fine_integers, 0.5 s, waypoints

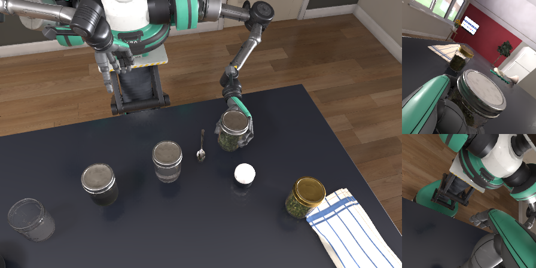R 411 -78 262, 32 7 -94, -91 29 -29, 96, tips 15 -12 123, 21 106 124, 4 106 126, -12 107 121, -28 104 102. L 565 235 92, 66 -68 -31, -71 -70 0, 66, tips 16 -4 124, 21 -84 125, 4 -86 126, -12 -88 122, -27 -87 109. Camera 1085 -60 887, -56 21 -80, 28 96 6
41093,-7789,26189,-16910,22635,-1986,9600,1542,-1228,12288,2109,10570,12422,425,10620,12577,-1241,10717,12143,-2787,10436,10221,56478,23469,9209,20595,-8633,14880,6559,1628,-428,12384,2097,-8404,12491,376,-8571,12550,-1207,-8786,12155,-2731,-8725,10943

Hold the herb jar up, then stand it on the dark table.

40987,-9543,26544,-18209,19676,-2883,9600,1546,-1243,12283,2104,10590,12423,427,10638,12575,-1241,10729,12162,-2785,10459,10224,57065,24442,5553,20765,-8465,15015,5057,1530,-4725,11683,2104,-5924,12197,389,-7169,12234,-1242,-8203,12148,-2635,-8444,10984
